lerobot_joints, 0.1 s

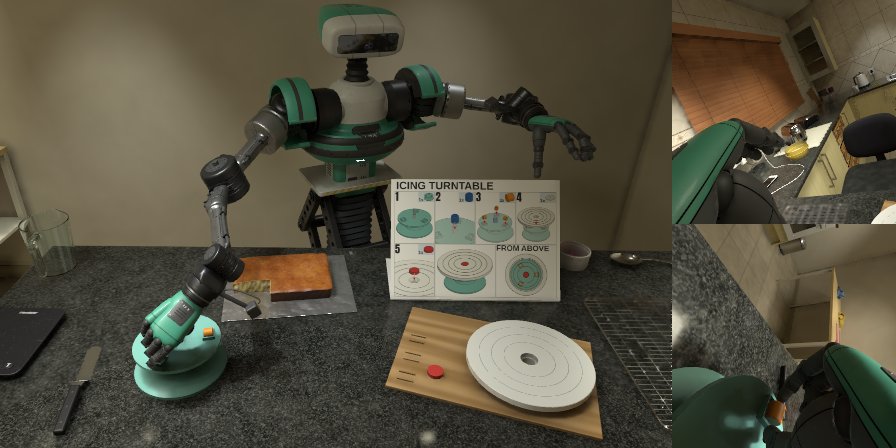R joints 61 52 -52 49 19 -72 31, 529 -666 89, -37 -45 -81, 74 -67 3, 14, tips 15 26 124, 16 67 125, 7 44 67, -10 41 59, -22 41 52. L joints 76 63 -59 115 34 -51 68, 599 199 367, 62 -24 -74, -78 -8 -63, 96, tips 15 12 123, 21 -106 124, 4 -106 125, -13 -107 122, -28 -104 102. Torso joints 349. Base. Camera 1363 -652 787, -81 35 -48, 40 92 0
{"right_j1.pos": 60.5, "right_j2.pos": 52.4, "right_j3.pos": -52.1, "right_j4.pos": 48.7, "right_j5.pos": 18.6, "right_j6.pos": -72.0, "right_j7.pos": 31.0, "right_grip.pos": 15, "right_thumb_x.pos": 15.2, "right_thumb_y.pos": 25.9, "right_thumb_z.pos": 123.8, "right_index_x.pos": 16.0, "right_index_y.pos": 66.8, "right_index_z.pos": 124.6, "right_middle_x.pos": 6.7, "right_middle_y.pos": 43.9, "right_middle_z.pos": 66.8, "right_ring_x.pos": -9.9, "right_ring_y.pos": 40.8, "right_ring_z.pos": 58.7, "right_little_x.pos": -21.8, "right_little_y.pos": 40.7, "right_little_z.pos": 52.2, "left_j1.pos": 75.7, "left_j2.pos": 63.1, "left_j3.pos": -59.1, "left_j4.pos": 114.8, "left_j5.pos": 33.9, "left_j6.pos": -50.8, "left_j7.pos": 67.8, "left_grip.pos": 100, "left_thumb_x.pos": 15.1, "left_thumb_y.pos": 12.0, "left_thumb_z.pos": 123.1, "left_index_x.pos": 21.1, "left_index_y.pos": -105.7, "left_index_z.pos": 124.2, "left_middle_x.pos": 4.0, "left_middle_y.pos": -106.2, "left_middle_z.pos": 125.3, "left_ring_x.pos": -12.5, "left_ring_y.pos": -106.9, "left_ring_z.pos": 121.5, "left_little_x.pos": -28.1, "left_little_y.pos": -104.4, "left_little_z.pos": 102.2, "t1.pos": 349.0, "forward.pos": 0.0, "left.pos": 0.0, "turn_left.pos": 0.0}

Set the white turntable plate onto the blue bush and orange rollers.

{"right_j1.pos": 61.5, "right_j2.pos": 53.3, "right_j3.pos": -51.6, "right_j4.pos": 50.5, "right_j5.pos": 18.8, "right_j6.pos": -73.9, "right_j7.pos": 29.9, "right_grip.pos": 17, "right_thumb_x.pos": 15.3, "right_thumb_y.pos": 24.4, "right_thumb_z.pos": 123.8, "right_index_x.pos": 15.0, "right_index_y.pos": 69.3, "right_index_z.pos": 125.6, "right_middle_x.pos": 6.7, "right_middle_y.pos": 43.9, "right_middle_z.pos": 72.8, "right_ring_x.pos": -10.0, "right_ring_y.pos": 40.6, "right_ring_z.pos": 61.8, "right_little_x.pos": -20.8, "right_little_y.pos": 39.7, "right_little_z.pos": 58.2, "left_j1.pos": 75.7, "left_j2.pos": 63.2, "left_j3.pos": -59.1, "left_j4.pos": 114.8, "left_j5.pos": 33.9, "left_j6.pos": -50.8, "left_j7.pos": 67.9, "left_grip.pos": 100, "left_thumb_x.pos": 15.0, "left_thumb_y.pos": 12.0, "left_thumb_z.pos": 123.1, "left_index_x.pos": 21.1, "left_index_y.pos": -105.6, "left_index_z.pos": 124.2, "left_middle_x.pos": 4.0, "left_middle_y.pos": -106.2, "left_middle_z.pos": 125.3, "left_ring_x.pos": -12.6, "left_ring_y.pos": -106.9, "left_ring_z.pos": 121.5, "left_little_x.pos": -28.1, "left_little_y.pos": -104.4, "left_little_z.pos": 102.2, "t1.pos": 349.0, "forward.pos": 0.0, "left.pos": 0.0, "turn_left.pos": 0.0}
